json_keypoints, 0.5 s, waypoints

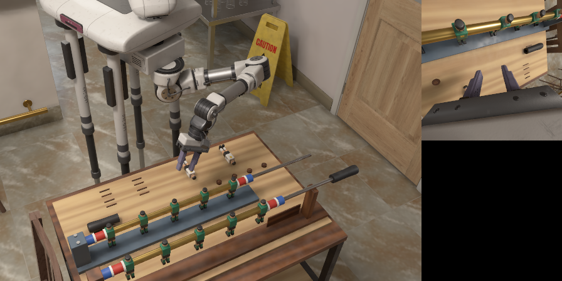R 541 -213 178, 2 -47 -88, -35 -83 44, 43. Base. Camera 1338 -1047 1371, -47 57 -68, 75 66 4
{"arm": {"points": [538.6, -156.0, 283.6, 552.1, -187.0, 164.3, 530.2, -238.9, 191.8]}, "base": [0.0, 0.0, 0.000]}

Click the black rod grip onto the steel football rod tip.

{"arm": {"points": [495.3, -285.8, 290.4, 521.3, -289.1, 169.2, 468.7, -322.6, 175.0]}}
